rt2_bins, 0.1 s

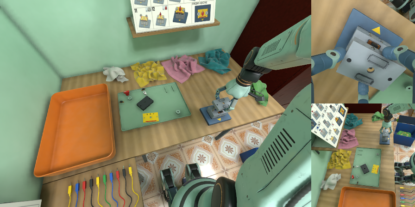R 333 -217 119, 0 -1 -100, -9 100 -1, 62, tips 0 -36 147, 34 20 146, -35 21 146. Base. Camera 47 197 633, 56 -10 -83, -18 -98 0

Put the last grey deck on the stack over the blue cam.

0 128 128 120 128 128 128 171 128 128 128 128 128 128 128 128 128 128 128 128
